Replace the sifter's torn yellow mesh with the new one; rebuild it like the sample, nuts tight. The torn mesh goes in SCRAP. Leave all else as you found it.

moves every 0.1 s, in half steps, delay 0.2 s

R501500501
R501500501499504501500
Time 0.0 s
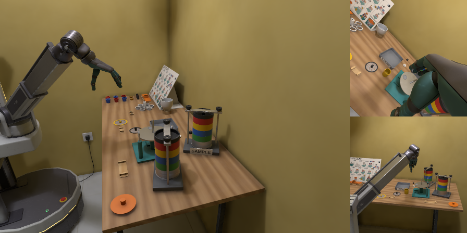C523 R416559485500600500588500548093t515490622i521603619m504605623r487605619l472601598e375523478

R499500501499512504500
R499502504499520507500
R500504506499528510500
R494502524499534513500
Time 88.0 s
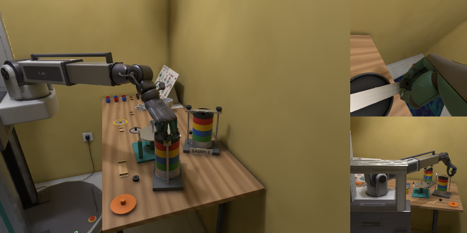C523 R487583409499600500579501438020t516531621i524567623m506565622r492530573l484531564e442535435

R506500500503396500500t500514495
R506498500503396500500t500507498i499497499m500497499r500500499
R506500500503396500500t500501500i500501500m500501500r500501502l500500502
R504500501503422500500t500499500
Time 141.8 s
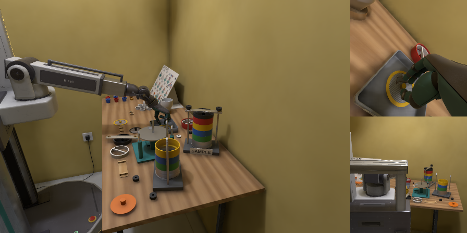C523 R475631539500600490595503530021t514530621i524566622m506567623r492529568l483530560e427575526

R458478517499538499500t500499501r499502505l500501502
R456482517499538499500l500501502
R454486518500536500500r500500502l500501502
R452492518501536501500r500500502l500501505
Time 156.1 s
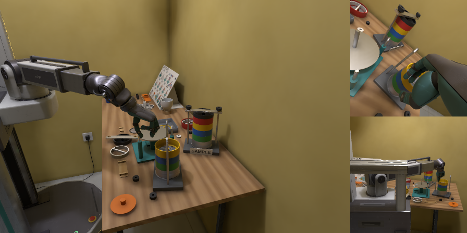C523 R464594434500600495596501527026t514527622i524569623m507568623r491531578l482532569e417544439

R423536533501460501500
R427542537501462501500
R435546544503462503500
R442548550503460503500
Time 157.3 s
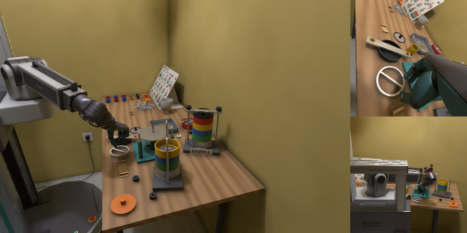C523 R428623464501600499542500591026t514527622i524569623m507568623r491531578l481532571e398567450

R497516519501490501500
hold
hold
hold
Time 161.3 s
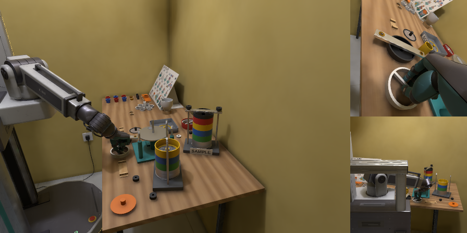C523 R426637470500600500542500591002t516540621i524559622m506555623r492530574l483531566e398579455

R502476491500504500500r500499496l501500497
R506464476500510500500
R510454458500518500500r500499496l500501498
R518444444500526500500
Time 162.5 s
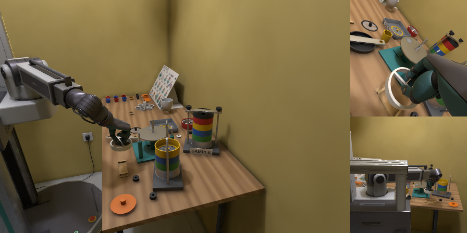C523 R438609444500600501576500565002t516540621i524559622m506555622r492528565l483531557e399557438

R577454467500532500500
R582458474500532500500
R587464478499532499500
R590476483499532499500
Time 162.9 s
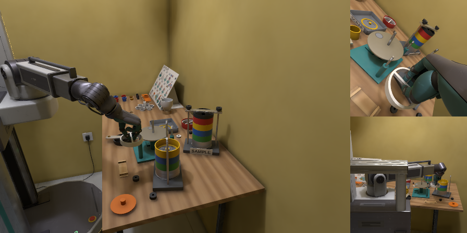C523 R452598435500600501589500546002t516540621i524559622m506555622r492528564l483531557e410547433

R591486487499530499500
R591498487499530499500
R587510489499530499500
R570518490499526499500
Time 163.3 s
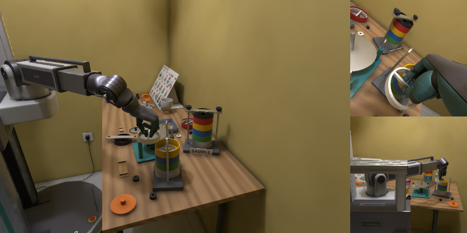C523 R471592430499600501597500523002t516540621i524559622m506555622r492528564l483531557e425543433

R548518494499518499500
R524512500499510499500
R509504502
hold
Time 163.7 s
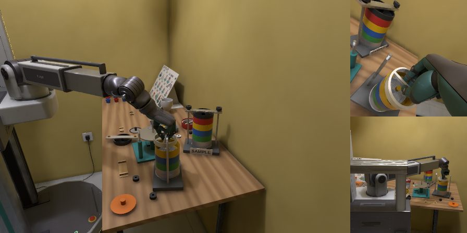C523 R486594427500600501600500505002t516540621i524559622m506555622r492528564l483531557e437545434

hold
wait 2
R500502503
hold
R500500503
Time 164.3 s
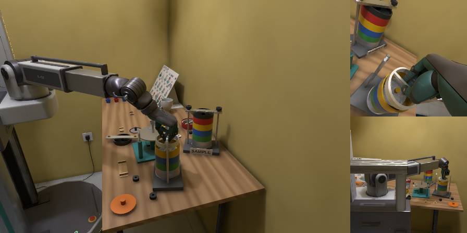C523 R487595427500600500600500503002t516540621i524559622m506555622r492528564l483531557e438545435

hold
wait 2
R501504501499500499500
R501508501500500497500
R501508499500500497500
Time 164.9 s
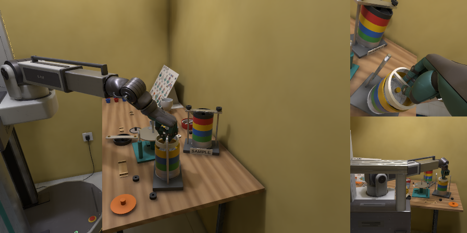C523 R487595427500600500600500503002t516540621i524559622m506555622r492528564l483531557e438545435

R501508499500500497500
R501508501
R500510503
R500510503
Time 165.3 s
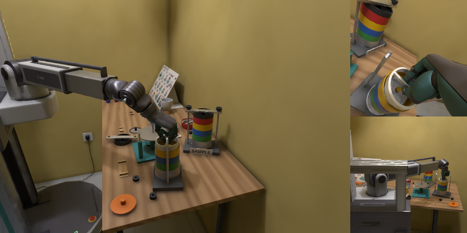C523 R487597427502600500600498503002t516540621i524559622m506555622r492528564l483531557e437547434

R501512501
R503512503
R501512501
R500510503
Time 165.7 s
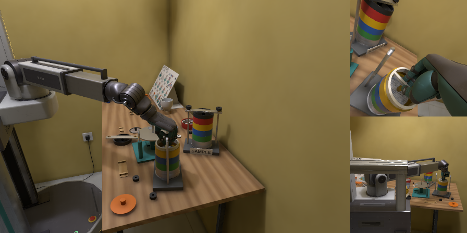C523 R487600427502600500600498503002t516540621i524559622m506555622r492528564l483531557e437549434

R500510503
R501510501
R501510501
R501510501
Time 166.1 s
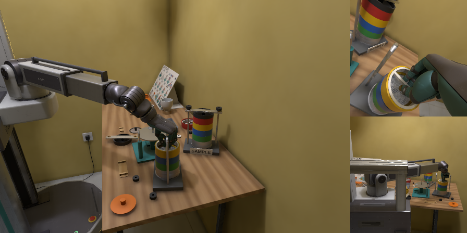C523 R487602427502600500600498503002t516540621i524559622m506555622r492528564l483531557e437552434

R502512504t501513494i499496499
R500512503
R501500501
hold
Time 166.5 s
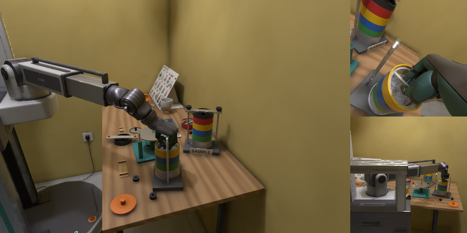C523 R487604427503600500600497503001t515540621i524559622m506555622r492528564l483531557e437554434

hold
R500500503
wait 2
Rt500510496
R501498501t500505498i500498499m500497498r500500499
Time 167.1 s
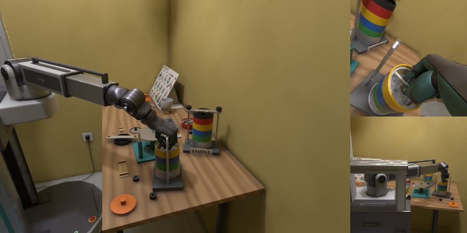C523 R487604427502600500600498503002t516541621i523560622m506555622r492528564l483531557e437554434

Rt500499500i500501500m500501500r500500499
R501494501r499500500
R500484503i500501500m500501500r499500500
R500472503t500499500i500501500r500500499
R502462504t500498500i500502500m500502500r500500499
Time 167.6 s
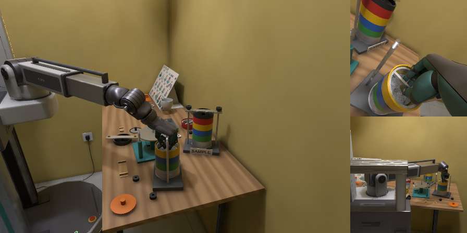C523 R487604427502600500600498503005t516539621i524561622m506557623r492528564l483531557e437553434

R502452507t500493500i500506501m500507500r500500502l500500502
R500438518500502500500t500490500i500509500m500510500r500501506
R499426534500504500500t500491501i500507501m500508500l500500509
R500428554500506500500i500504500r499502509
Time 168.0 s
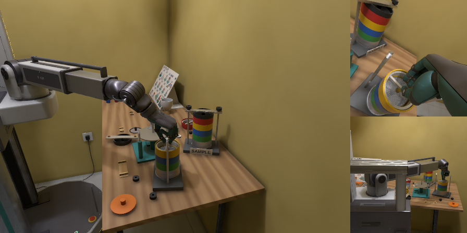C523 R487596427502600500600498503009t515537621i524563622m506560623r492528565l483531557e437546435

R499440571499506501500i500501500r499502508l500501509
R501456584499506501500i500499500r499502505
R501474589500508500500i500498500r500501503l499501505
R500494594500508500500i500498500
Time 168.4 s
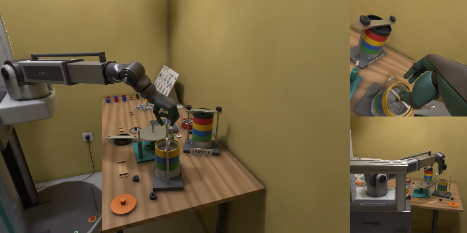C523 R487581438502600500600498500026t515528622i524570623m507567623r491530575l483531566e435534445

R500508599501508501500l500501502
R502522600501508501500
R503536599500506500500
R507546597500506500500
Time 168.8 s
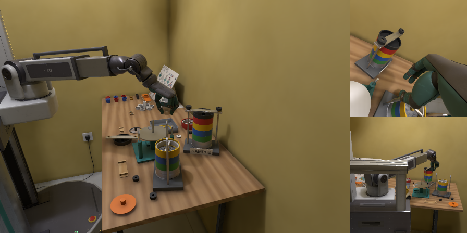C523 R486578458502600499600498493025t515528622i524568623m507567623r491531578l482532570e434532464

R510550594500506500500l500500501
R513552591500506500500
R517552590501506501500
R521552588501506501500
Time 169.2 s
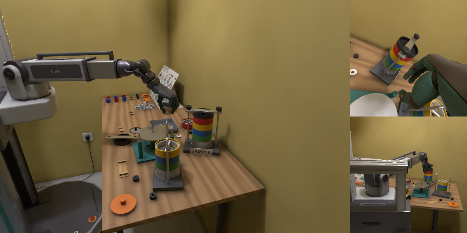C523 R488588479502600499599498488025t515528622i524568623m507567623r492531578l482532570e434539483

R525552586500504500500
R531550586500504500500
R535546587500506500500
R539544586500506500500
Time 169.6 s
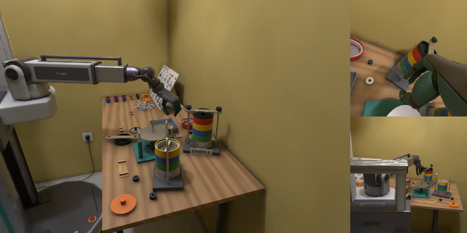C523 R492599498501600499599499484025t515528622i524568623m507567623r492531578l482532570e438549500

R543546584501504501500
R548544585503504500500
R550544585501504499500
R550546582500504500500
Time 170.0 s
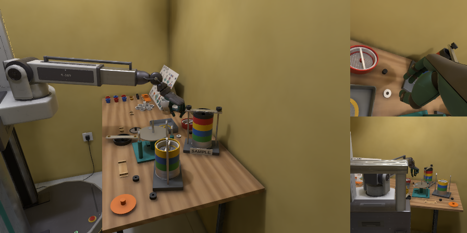C523 R500609516500600499598500480025t515528622i524568623m507567623r492531578l482532570e447557516

R553546579500504500500
R551548575500504500500
R547546571501504499500
R537538557
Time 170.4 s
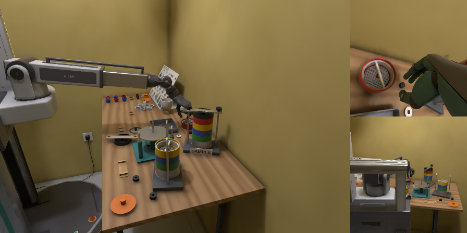C523 R511619534500600499597500477025t515528622i524568623m507567623r492531578l482532570e459566532

R526528540500502500500
R512514519
R504504504
hold
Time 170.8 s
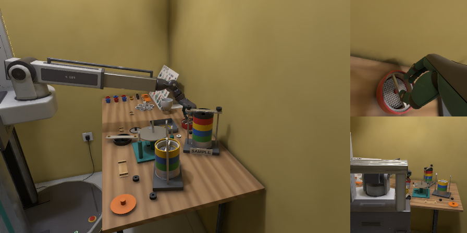C523 R519627546500600499597500474025t515528622i524568623m507567623r492531578l482532570e468573544

hold
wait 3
R500498497
hold
hold
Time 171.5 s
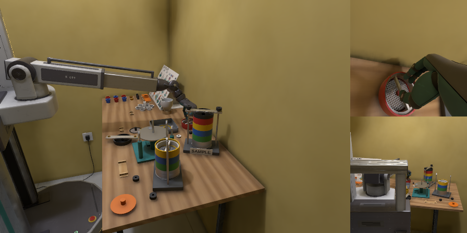C523 R520628547500600499597500474025t515528622i524568623m507567623r492531578l482532570e468574544

hold
Rt500498500i500503500m500501500
Rt499483503i501520499m500512501r499503505l500501502
Rt498461500i500543490m499534497r496522527l497509517
Rt499447491i498550483m498552488r493559536l491536532
Rt499453483i497540480m498551481r496590518l487574519
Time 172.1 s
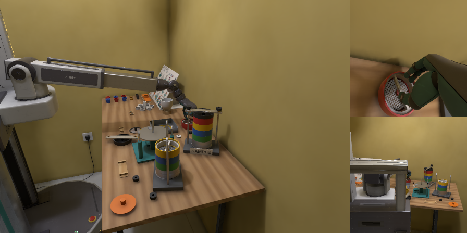C523 R520628547500600499597500474042t515519624i524579623m507574623r491533581l482532572e468574544

Rt500470483i497524484m498532483r497581496l489578496
Rt501486489i499512490m499516489r502549485l492556480
Rr502518489l499526479
Rt501497496r502505496l501509489
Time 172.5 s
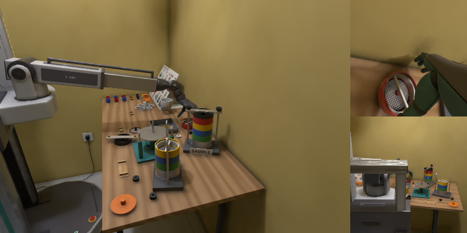C523 R520628547500600499597500474093t513468611i521627602m504629606r485623606l468608594e468574544

R500502500t501505505i500496504m500497503r501497503l504496504
R500506500t500511508i500492507m500493506r500492507l504491510
R500510500i500489509m500490509r500489509l503491510
R500512500t500508505i500489509m500489509r500489509l501492508
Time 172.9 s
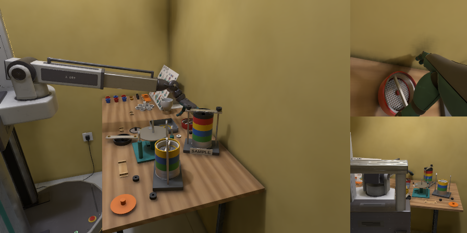C523 R519628547500600499597500474093t515465608i521629601m504631605r487630602l470619583e468574544

R500512500t500508504i500489509m500488509r500489509l500492507
R500510500t500509504i500489508m500488508r500489508l500490508
R500510500t500509504i500489507m500488507r500489507l500490507
R501512499i500489506m500489506r500489505
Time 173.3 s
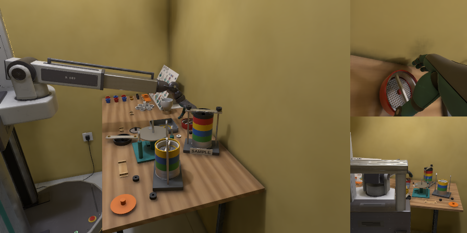C523 R519630547500600499597500474093t515477616i521615612m504617616r487617613l471608594e468576544

R501512499t500504501i500489504m500489503r500489503l500495503
R500510500t500503501i500494503m500490502r500495501l500497502
R500510500t500505502i500497501m500496500r500496500l500497502
R500510500t500508502m500496500r500496500
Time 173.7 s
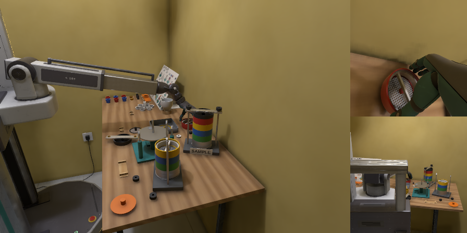C523 R519633547500600499597500474093t515485620i521601619m504603623r488603619l471599600e468578544

R500510500t500510501
Rt500502501i500501500r500496500l501499501
Rt500506501i500496501m500496500
Rt500511502i500492502m500493501r500499500
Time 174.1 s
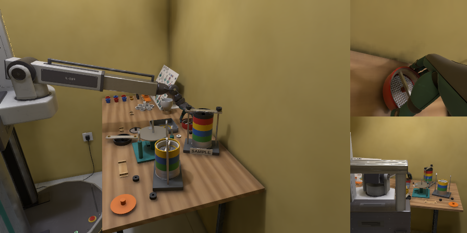C523 R519634547500600499597500474093t515491621i521602619m504600622r488598619l471597601e468580544

Rt500513502i500491502
Rt500516503i499491503m500492501r500499500l500499500
Rr500498500l500498501
R500498500
R498480496t500515502
R491460489
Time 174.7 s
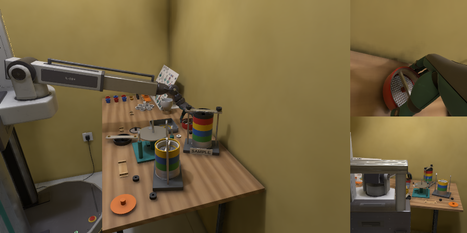C523 R519634547500600499597500474093t515491622i521601620m504599623r488596619l472595602e468580544

R479440473
R465432455
R456430445
R450434439501502501500
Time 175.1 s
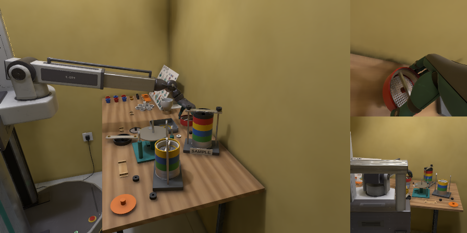C523 R516625543500600499597500474093t515490622i521600620m504598623r488595619l472594602e465573541

R448436435
R446438431
R446440428
R446444425
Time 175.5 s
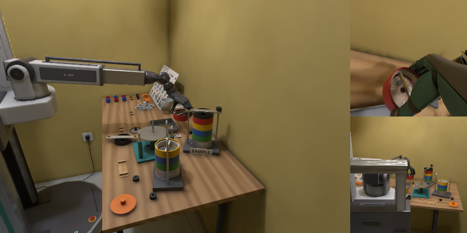C523 R505610529500600500596500473093t515490622i521600620m504598623r488595619l472594602e454560530

R446446425
R447448424
R449450422499502501500
R451452422
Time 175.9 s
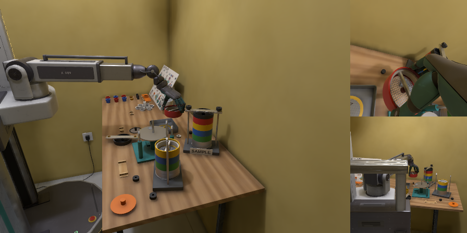C523 R493598513500600500596500473093t515490622i521600620m504598623r488595619l472594602e442549516

R450454421
R453456418
R455460415
R458462412
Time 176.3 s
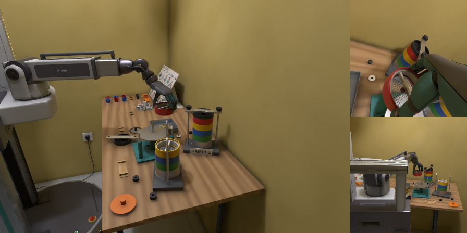C523 R481588496500600500596500473093t515490622i521600620m504598623r488595619l472594602e430540502

R462466407
R467472401t499517503
R473480398
R481486398500498500500
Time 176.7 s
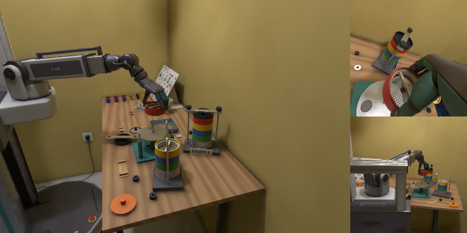C523 R472580476500600500596500473093t515490622i521600620m504598623r488595619l472594602e421534486

R491496399
R501504402497498500500
R513514407497498500500
R525522412499498501500
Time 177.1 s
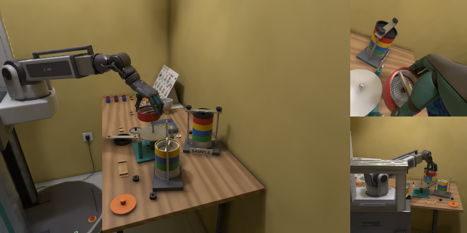C523 R468578453500600501597500474093t514490622i521600620m504598623r488595619l472594602e417531467

R538530421500498500500
R548536433
R561542452
R566544468497502500500
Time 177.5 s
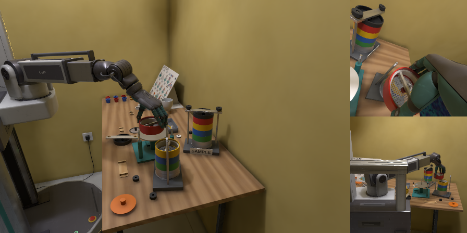C523 R474583435500600501597500476093t514490622i521600620m504598623r488595619l472594602e423534450

R559538485
R544526499499504499500t501516502m501494500
R523512504
hold
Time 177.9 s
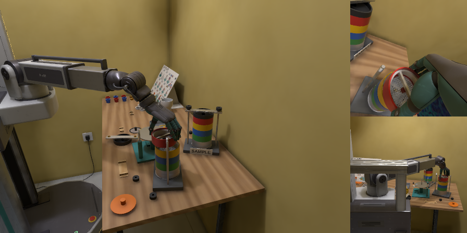C523 R487592428500600500597500475093t514490622i521600620m504598623r488595619l472594602e436542442

hold
hold
hold
hold
R502498504
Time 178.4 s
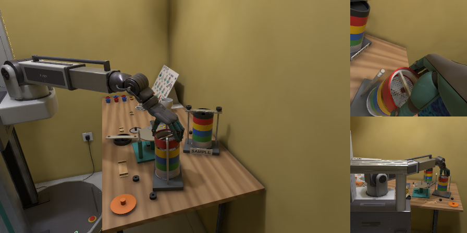C523 R489593428500600500597500474093t515490622i521600620m504598623r488595619l472594602e438543443

hold
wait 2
R501502501
R501504501
R501504499500500497500
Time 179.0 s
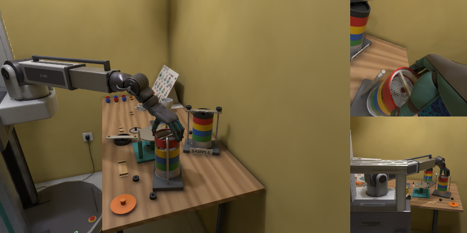C523 R489593428500600500597500474093t515490622i521600620m504598623r488595619l472594602e438543443

R501506499
R501508501
R501510501
R501510501
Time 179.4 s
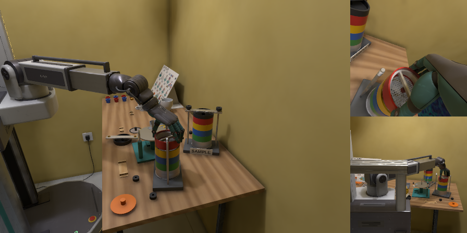C523 R489594428502600500597498474093t515490622i521600620m504598623r488595619l472594602e438545443

R501510501
R500510503
R500510503
R501498501
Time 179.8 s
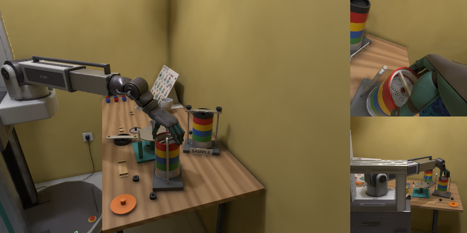C523 R489596428502600500597498474093t515490622i521600620m504598623r488595619l472594602e438546443

R501498501
hold
hold
hold
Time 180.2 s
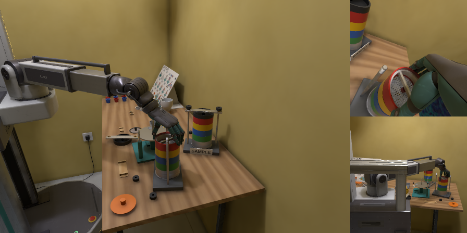C523 R489596428502600500597498474093t515490622i521600620m504598623r488595619l472594602e438547442

hold
Rt500510502i499495501m500496500
R501498501t500502500i500499500m500499500
Rt500499500i500501500m500501500r500501500
R500496503l500501500
Rt500499499i500501500m500501500r500502500l500501499
R501494501t500501500i500499500m500499500r500501500
R501486501t500498498i500502499m500502500r500503500l500502499
R500476503t498494496i500506497m500507500r500507500l500505497
